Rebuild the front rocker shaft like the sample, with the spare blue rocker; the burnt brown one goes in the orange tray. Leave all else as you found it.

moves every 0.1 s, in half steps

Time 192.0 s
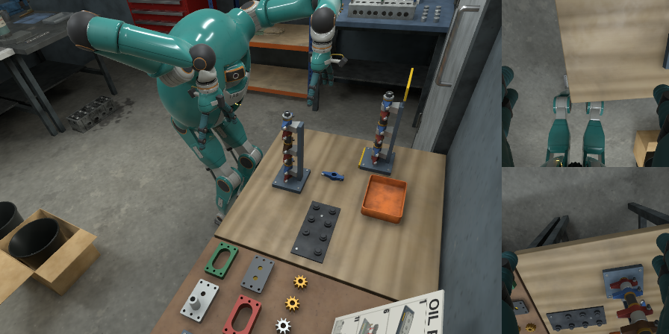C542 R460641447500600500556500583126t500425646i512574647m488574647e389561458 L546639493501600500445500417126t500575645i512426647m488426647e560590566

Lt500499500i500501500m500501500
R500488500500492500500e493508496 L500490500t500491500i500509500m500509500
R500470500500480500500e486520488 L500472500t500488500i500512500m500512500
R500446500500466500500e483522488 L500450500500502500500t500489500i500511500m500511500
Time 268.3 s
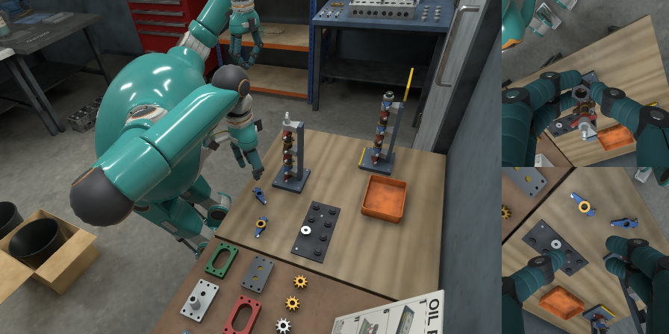C542 R487626391506600506461497592038t500472646i512527647m488527647e436584333 L488599476500600501582500557007t500512645i512488646m488486647e493553550

R543438572497556506500
R549456583496554504500
R550478588498550504500
R553488588500546503500e593466566
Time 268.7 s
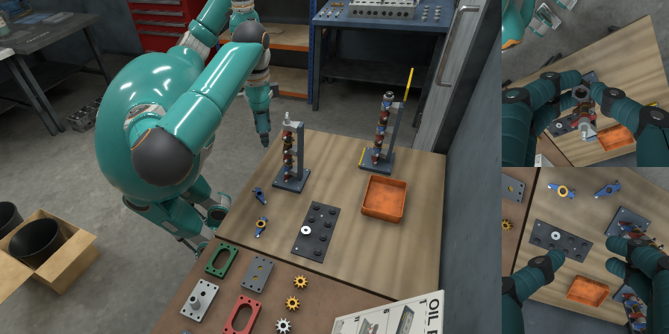C542 R498616408504600501501499600038t500472646i512527647m488527647e460574344 L488600476499600501582500557007t500512645i512488646m488486647e493552550

R546496575500536503500e572470561
R534500559500526503500e552480550
R528502550501522501500e527466546
R528502550501522501500e501432554
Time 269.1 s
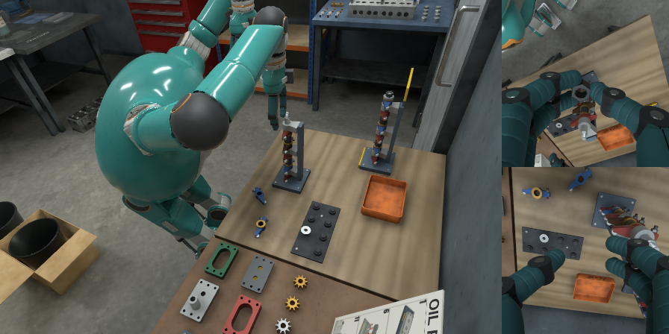C542 R506616422502600500524499597038t500472646i512527647m488527647e472568356 L488600476499600501582500557007t500512645i512488646m488486647e493553550

R530500552500522500500e485408572
R534500556500524500500e482406586
R534504556501526501500e488422594
R531524548501522501500e495442588
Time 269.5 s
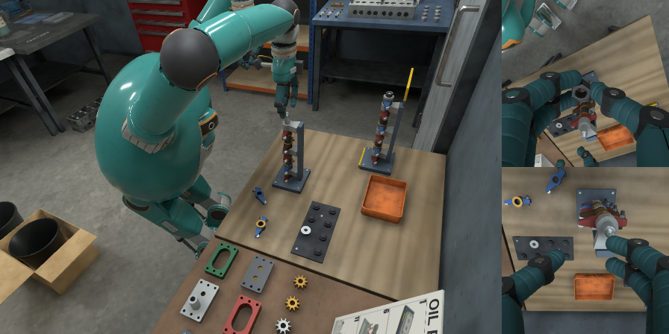C542 R513616435500600500541500591038t500472646i512527647m488527647e469548375 L488600477499600501582500557007t500512645i512488646m488486647e493552550

R524550537500518500500e502464575
R514554520500510500500e506482550
R504548504e506496521
R500528500501500499500
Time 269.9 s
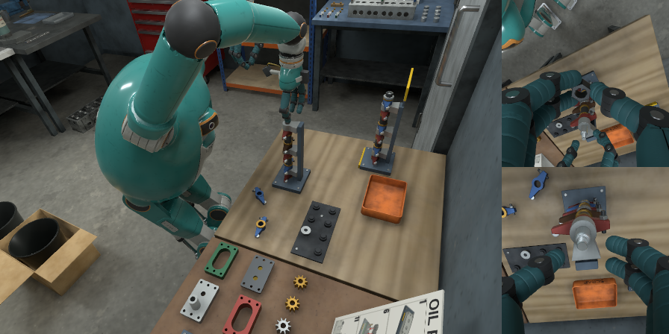C542 R517627440499600500549501587038t500472646i512527647m488527647e471544387 L488600477499600501582500557007t500512645i512488646m488486647e493552550

R499510499
hold
hold
R500514500
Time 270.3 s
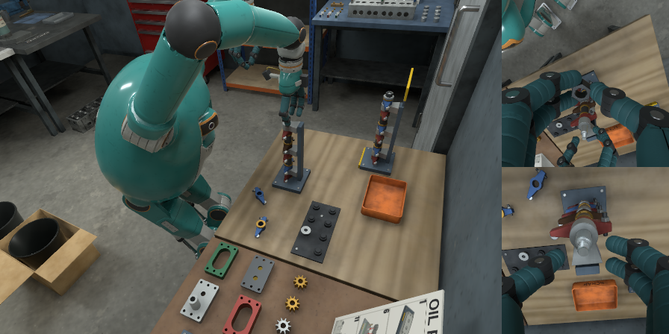C542 R516628440500600500549500587038t500472646i512527647m488527647e471544386 L488600476500600501582500557007t500512645i512488646m488486647e493552550

R499530501t500505500i500495500m500495500e505500511
R499532501t500511500i500494500m500489500e504498516
R500524500t500505500i500494500m500495500e505500511
R500514500t500506500i500494500m500494500
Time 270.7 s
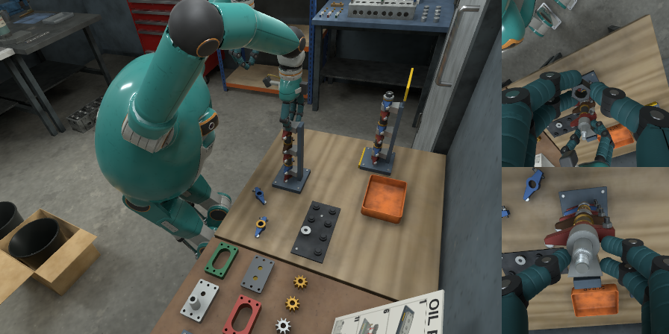C542 R516634440500600500549500587026t500478646i512522647m488521647e472544389 L488599477499600501582500557007t500512645i512488646m488486647e493553550

Rt500505499i500496499m500496499
Rt500515494i500490496m500488496
Rt500523489i500484493m500482493
Rt500525488i500482493m500480492
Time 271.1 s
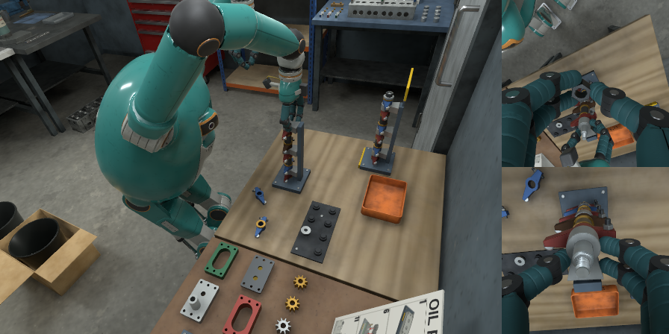C542 R516635440500600500549500587022t500481645i512519646m488520647e472544389 L488600476499600501582500557007t500512645i512488646m488486647e493552550

Rt500525488i500482493m500479492
hold
hold
R500492500
R500484500
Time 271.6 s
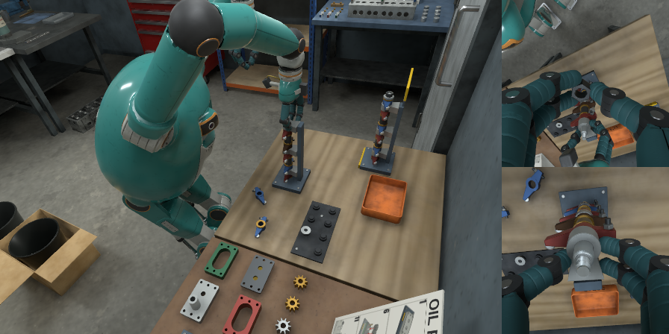C542 R516634440500600500549500587021t500481645i512519646m488520647e472544389 L488600476499600501582500557007t500512645i512488646m488486647e493552550

R501472501
R501464501e493498490
R500456500e493500484
R500452500e490498487
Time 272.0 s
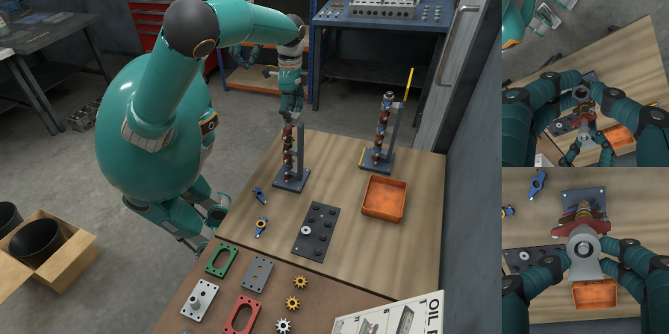C542 R516625440500600500549500587021t500481645i512519646m488520647e470543387 L488599476500600501582500557007t500512645i512488646m488486647e493552550

R500448500e489498491
R500448500e492498491
R500454500e495500491
R500464500e497500494
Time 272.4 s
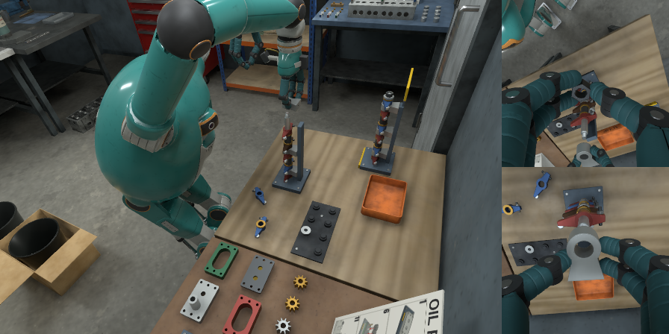C542 R516615440500600500549500587021t500481645i512519646m488520647e468543384 L488600476499600500582500557007t500512645i512488646m488486647e493552550

R500482500
hold
R500500500
hold
R503500497
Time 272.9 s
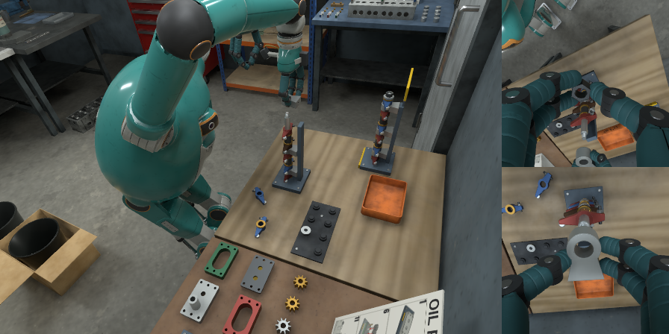C542 R516613440500600500549500587021t500481645i512519646m488520647e468543384 L488600476499600501582500557007t500512645i512488646m488486647e493552550

R516500491e513512490
R532502478e525524482
R553506463e527528482
R571512452
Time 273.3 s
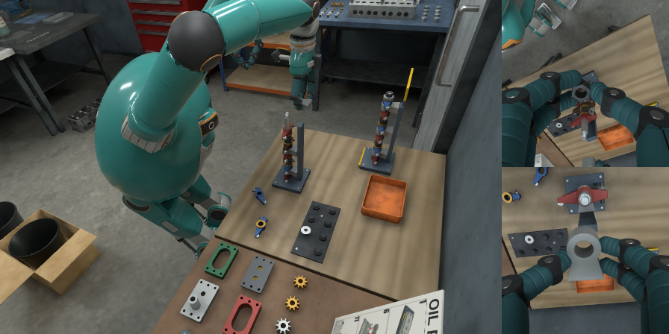C542 R525614434500600500549500587021t500481645i512519646m488520647e472547381 L488600476499600501582500557007t500512645i512488646m488486647e493552550

R576526450500498500500
R574542450
R565562455499498499500
R553578463500498497500
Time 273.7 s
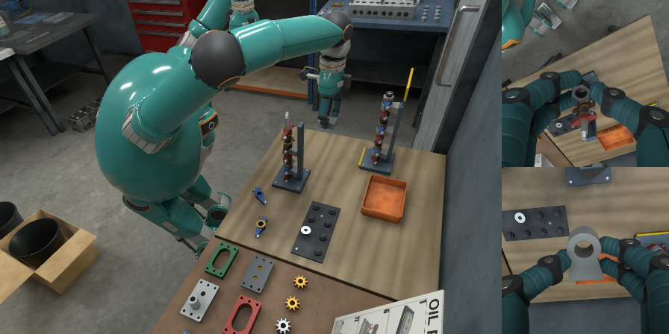C542 R540625423500600500547500588021t500481645i512519646m488520647e480555380 L488600476500600501582500557007t500512645i512488646m488486647e493552550

R539590474500498497500
R526598484
R514602492
R506602497500498497500
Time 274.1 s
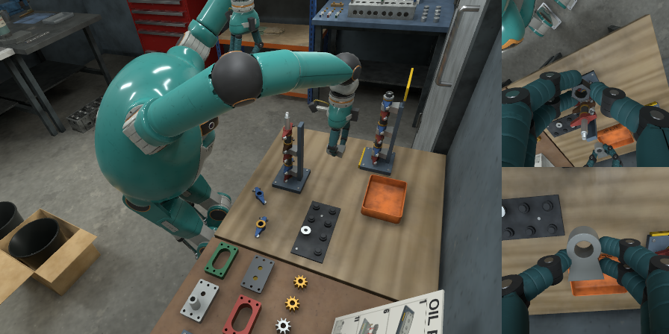C542 R546647420501600500546500589021t500481645i512519646m488520647e487564379 L488600476500600501582500557007t500512645i512488646m488486647e493552550

R500604500e523532503
R500604500t500524489m500478491
R500602500500498500500
R500600500
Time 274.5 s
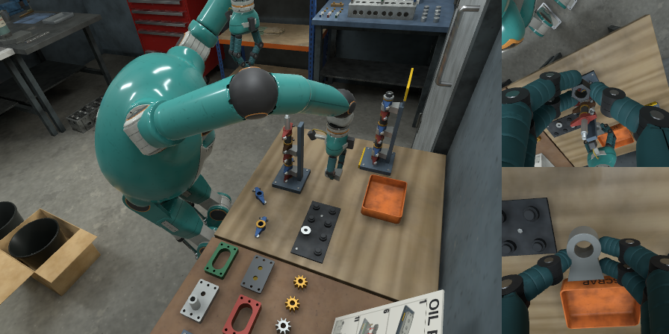C542 R545670420501600500545500589021t500481645i512519646m488520647e493573380 L488599476500600501582500557007t500512645i512488646m488486647e493552550

R500588500
R500572500
R500556500
R500542500
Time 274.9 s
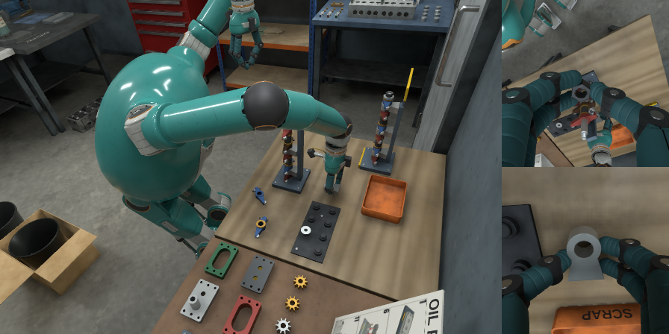C542 R545685420501600500545500589021t500481645i512519646m488520647e498581382 L488599476500600501582500557007t500512645i512488646m488486647e493552550

R500528500
R500516500
R500508500
hold
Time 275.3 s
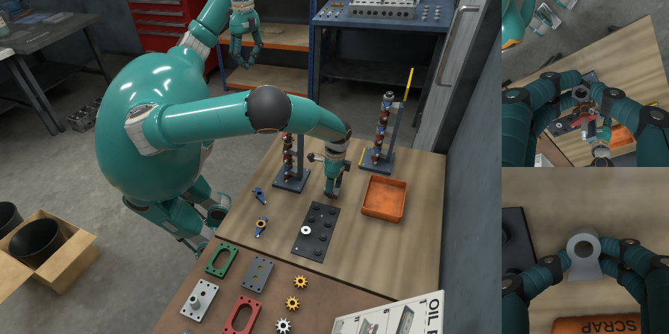C542 R545688420501600500545499589021t500481645i512519646m488520646e499584383 L488599476500600501582500557007t500512645i512488646m488486647e493552550

hold
Rt500513495i500491497m500489496
R500498500t500499500i500499500m500499500
Rt500499500i500501500m500501500
Rt500498500i500503500m500503500
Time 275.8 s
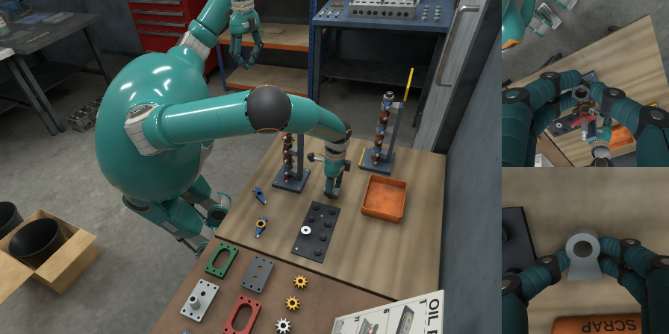C542 R545688420501600500545499589025t500478645i512520646m488521647e499584383 L488600476499600501582500557007t500512645i512488646m488486647e493552550

Rt500498500i500504500m500504500
Rt500494500i500506500m500506500
Ri500504500m500504500
hold
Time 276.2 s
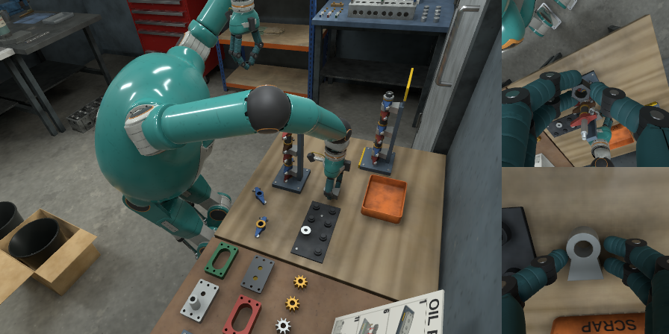C542 R545688420501600500545499589035t500474645i512526647m488526647e499584383 L488600476499600501582500557007t500512645i512488646m488486647e493552550

Ri500501500
R500484500
R500466500500498500500t500502500i500498500m500497500
R500442500500490500500t500505500i500495500m500494500
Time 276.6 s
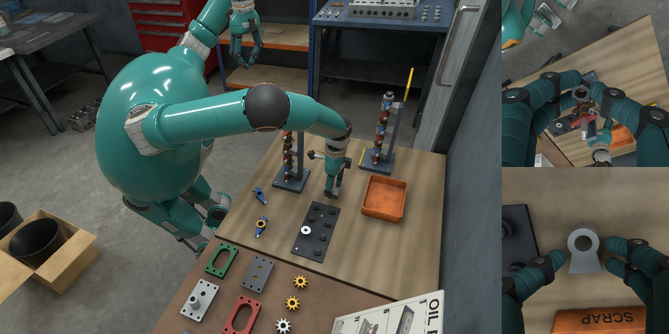C542 R546684420501600500544499590037t500473645i512526646m488526647e498582382 L488600476499600501582500557007t500512645i512488646m488486647e493552550

R499422499500480500500
R499406499500466500500t500505500i500495500m500496500
R499400501500454500500t500505499i500496499m500495499
R499398501499450501500t500501500i500499500m500499500
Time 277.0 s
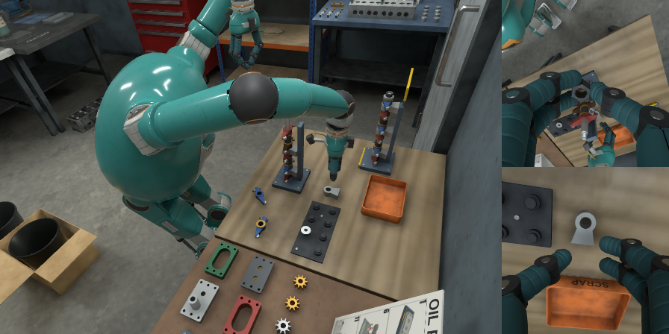C542 R545665420502600501521499598024t500479645i512520646m488520647e492573378 L488600476499600500582500557007t500512645i512488646m488486647e493552550

R497398500499448501500
R493398501499444501500e473466489
R486400502500440503500e473466492
R472410505500436500500
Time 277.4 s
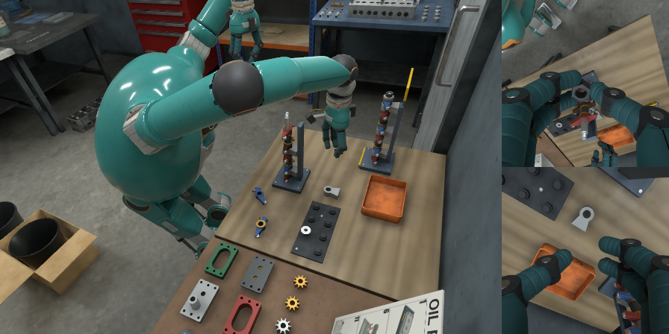C542 R544642420501600501479500598024t500479645i512520646m488520647e486566375 L488599476499600500582500557007t500512645i512488646m488486647e493552550

R456424509500434500500
R440440513499432501500
R427458514499432501500
R415478515499434501500
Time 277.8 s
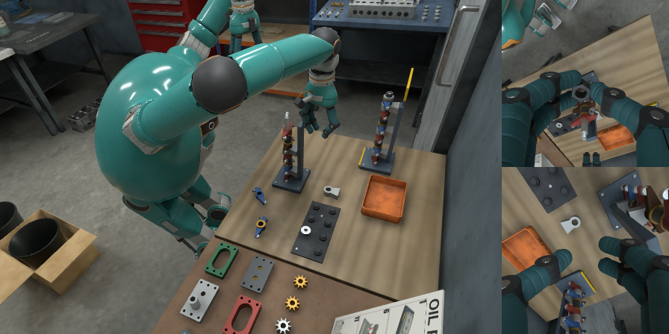C542 R531629423501600500433500575024t500479645i512520646m488520647e479561369 L488600476499600500582500557007t500512645i512488646m488486647e493552550

R406494517499438501500
R409510523499444501500e474494478
R419518527499450501500e483494488
R451516533500468503500e501494507
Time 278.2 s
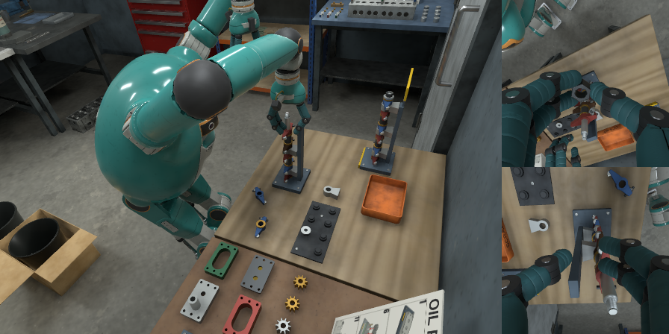C542 R511630428501600499408501539024t500479645i512520646m488520647e474560365 L488600476499600501582500557007t500512645i512488646m488486647e493553550

R486512538501488501500
R502508528
hold
hold
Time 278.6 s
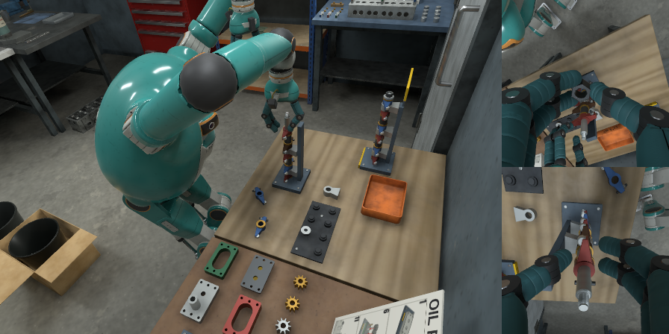C542 R510631433500600500406500534024t500479645i512520646m488520647e476559368 L488600477499600500582500557007t500512645i512488646m488486647e493552550

hold
R503512503
R505524509500498500500
R505526509
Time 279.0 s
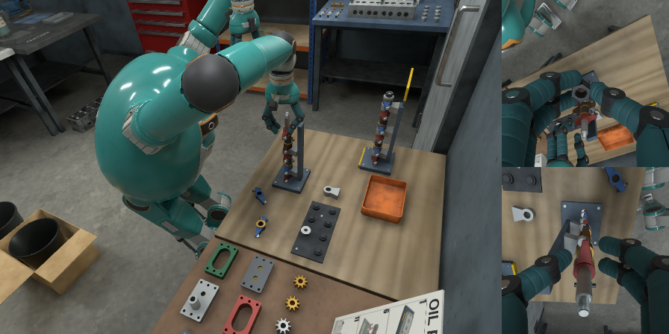C542 R510634434500600500406500534024t500479645i512520646m488520647e477560369 L488600476500600501582500557007t500512645i512488646m488486647e493552550

R503524506500498500500t500504500i500496500m500495500
R501522504t500505500
R501518501i500495500m500494500
R500510500t500505500i500495500m500494500
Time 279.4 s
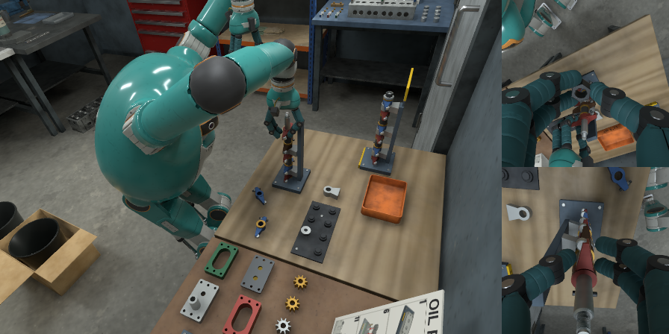C542 R511639435500600500406500533016t500483645i512517646m488515647e479562370 L488600476500600501582500557007t500512645i512488646m488486647e493552550

Rt500504500i500495500m500494500
Rt500505500i500495500m500497500
Rt500499500i500495500m500500499
Rt500499500i500495500
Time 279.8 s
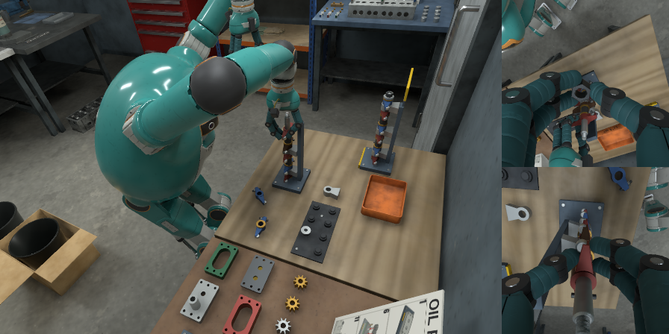C542 R510639435500600500405500533010t500486646i512512647m488513647e480562370 L488600476500600501582500557007t500512645i512488646m488486647e493552550

Rt500506498i500497499m500494498
Rt500517493i500492496m500486495
Rt500525488i500486493m500481492
Rt500524487i500484492m500480491
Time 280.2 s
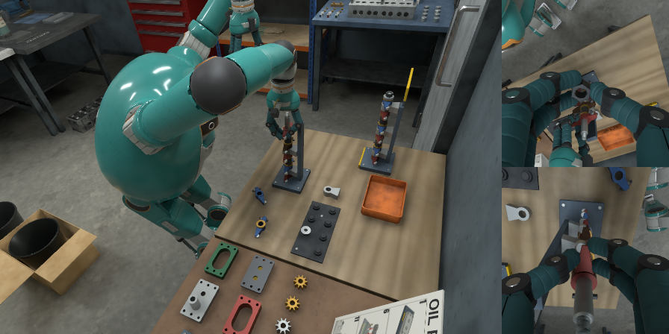C542 R510639435500600500406500533006t500488645i512510646m488512647e480562370 L488600476499600501582500557007t500512645i512488646m488486647e493552550

R501494501t500524487i500483492m500479491
R501486501
R501474501t500524486i500482491m500478490
R500464500t500525486m500477489
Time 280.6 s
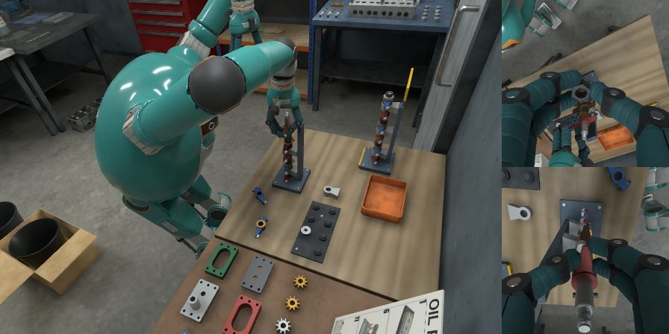C542 R511636435500600500405500533006t500488645i512509646m488512647e479561369 L488600476499600501582500557007t500512645i512488646m488486647e493552550

R499456501
R499450501
R501446501
R501446501e493494498
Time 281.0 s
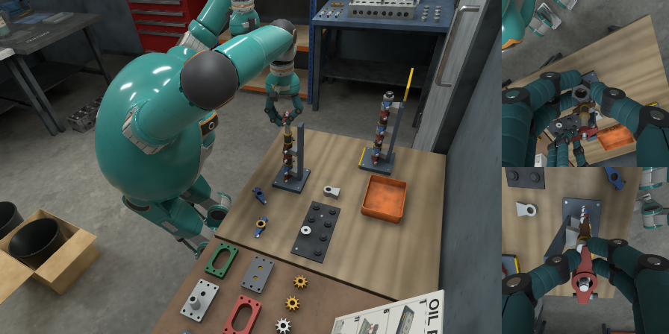C542 R511626435500600500405500533005t500488645i512509646m488512647e476558369 L488600476499600501582500557007t500512645i512488646m488486647e493552550

R499450501e496498498
R500458500
R500472500
hold
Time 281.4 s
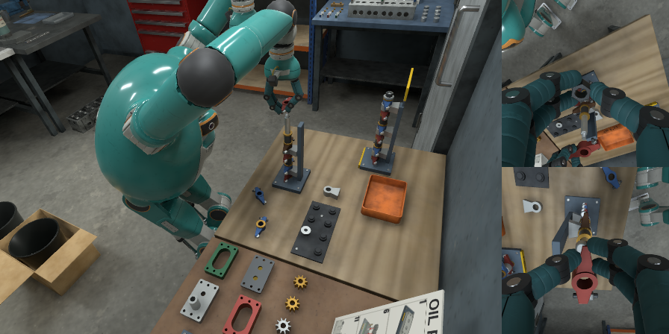C542 R511617435500600500406500533005t500488645i512509646m488512647e475557369 L488599476499600501582500557007t500512645i512488646m488486647e493553550

hold
hold
hold
R482500504e502506493
R460502507e500510486
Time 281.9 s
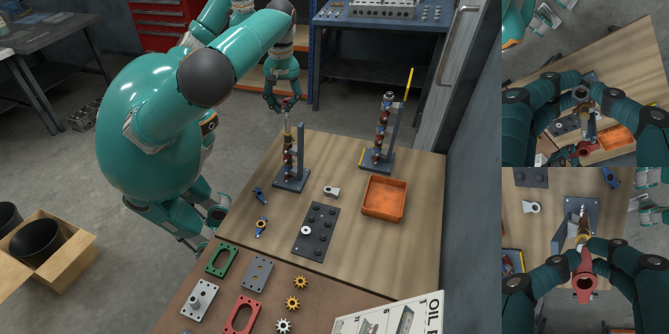C542 R509617435500600500405500533005t500488645i512509646m488512647e475558369 L488599476499600500582500557007t500512645i512488646m488486647e493552550

R437512512503502500500
R423528518
R425550516
R437572512503500500500
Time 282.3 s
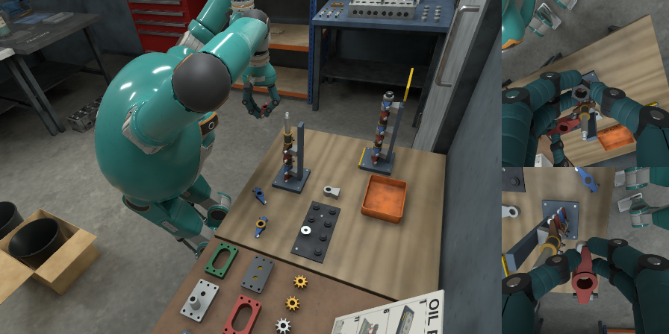C542 R494623438501600501406500534005t500488645i512509646m488512647e474558366 L488600476499600501582500557007t500512645i512488646m488486647e493552550

R460590507504502502500
R482600504e527524505
R493604501e534528509
R499604501503500500500e538536511
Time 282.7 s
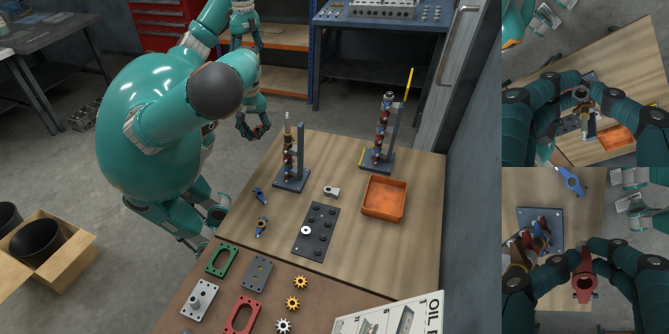C542 R488644440500600503406499534005t500488645i512509646m488512647e479563368 L488600476499600501582500557007t500512645i512488646m488486647e493553550

R500604500e542542512
R500604500503502500500e545548515
R500604500e545554518
R501602499e543558517
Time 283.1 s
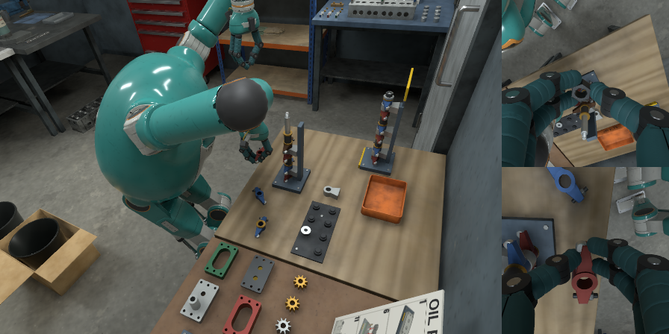C542 R488668440499600504406498535005t500488645i512509646m488512647e489574371 L488600476499600501582500557007t500512645i512488646m488486647e493553550

R501588499501500499500e536558515
R500572500e528546512
R499558499501502499500e521540510
R500544500e515530505
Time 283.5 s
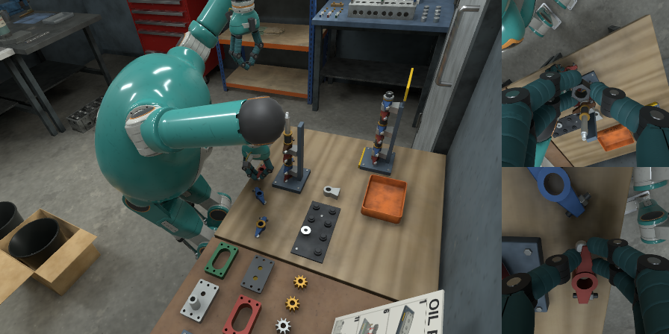C542 R488685440499600505407498536005t500488645i512509646m488512647e496586375 L488600476499600501582500557007t500512645i512488646m488486647e493553550

R503526500501500499500
R499518499
R500506500
hold
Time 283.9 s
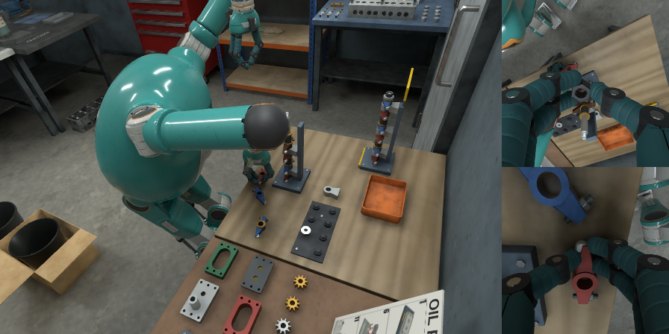C542 R488689440500600506407498536005t500488645i512509646m488512647e498589375 L488599476500600500582500557007t500512645i512488646m488486647e493553550

R500502500
hold
Rt500519490i500486493m500482492
Rt500507497i500495498m500494498
R500500500t500499500i500501500m500501500
Rt500498500i500502500m500502500
Rt500497500i500503500m500503500
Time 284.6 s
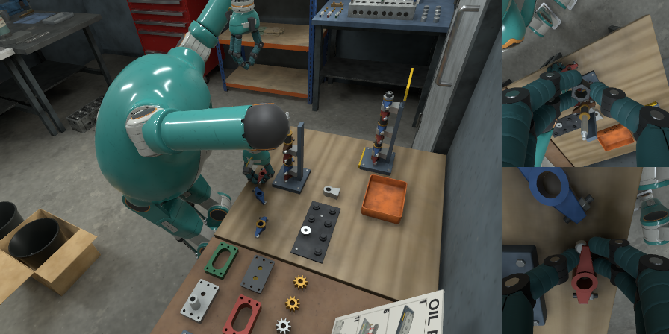C542 R488689440500600506407498536009t500486645i512511646m488514647e498589375 L488600476499600501582500557007t500512645i512488646m488486647e493553550

Rt500496500i500504500m500504500
Rt500492500i500509500m500506499
Rt500492500i500507500
Rt500492501m500503500
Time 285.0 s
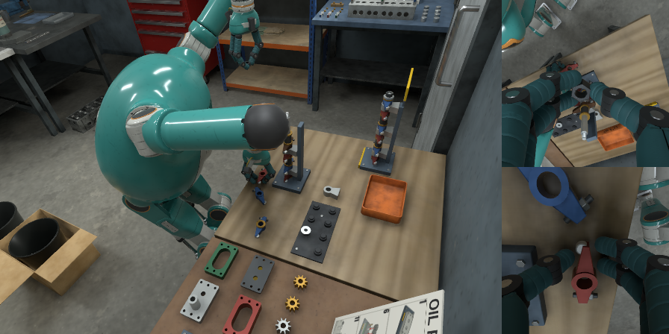C542 R488689440500600506407498536022t500480645i512518646m488519646e498589375 L488600476499600501582500557007t500512645i512488646m488486647e493553550

R500484500m500501500
R500464500t500492500i500504500m500504500
R500440500500510500500t500497500i500505501m500504500
R500418500499524501500t500499500e469442488
